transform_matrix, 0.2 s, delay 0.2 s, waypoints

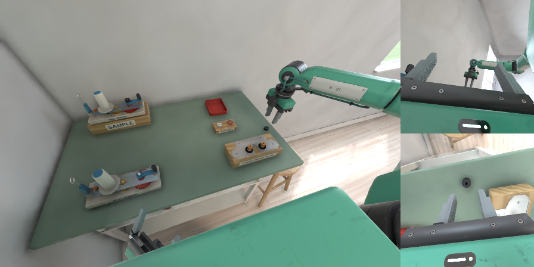R 525 -484 81, 1 1 -100, -100 0 -1, 41. L 239 54 97, 48 -52 70, -80 -59 11, 110. Base. Head -17 48. Camera 127 -26 546, 64 -19 -74, -29 -96 0
right matrix: 0.005 -1.000 0.009 0.525 -1.000 -0.004 0.010 -0.484 -0.010 -0.009 -1.000 0.081; gripper: 0.041
left matrix: -0.361 -0.799 0.481 0.239 0.613 -0.592 -0.523 0.054 0.703 0.106 0.703 0.097; gripper: 0.110
base: 0.000 0.000 0.000
head: -0.296 0.838

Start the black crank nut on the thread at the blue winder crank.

right matrix: -0.004 -1.000 0.005 0.526 -1.000 0.004 0.002 -0.486 -0.002 -0.005 -1.000 0.062
left matrix: -0.361 -0.799 0.481 0.239 0.614 -0.592 -0.523 0.054 0.702 0.107 0.704 0.097
head: -0.293 0.839
